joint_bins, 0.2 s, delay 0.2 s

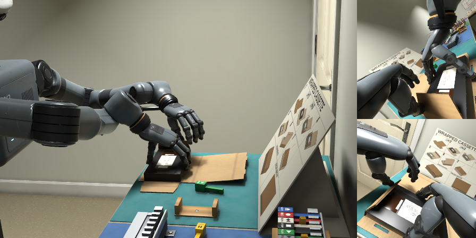R joints 84 41 -90 119 41 -73 115, 520 80 28, 3 21 -98, 100 -7 2, 96, tips 15 -11 122, 29 105 124, 6 105 125, -18 105 121. L joints 13 59 -16 124 74 -40 -12, 568 154 62, 33 -35 -87, -56 67 -48, 47, tips 13 -14 123, 26 -78 125, 6 -77 124, -15 -78 121. Torso joints 566. Camera 754 -1203 560, -14 94 -30, 99 13 -5

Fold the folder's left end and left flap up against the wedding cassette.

128 127 128 128 128 127 128 225 128 128 128 128 128 128 128 128 128 128 128 128 127 132 134 128 137 126 125 78 129 128 128 128 128 128 128 128 128 128 128 128 128
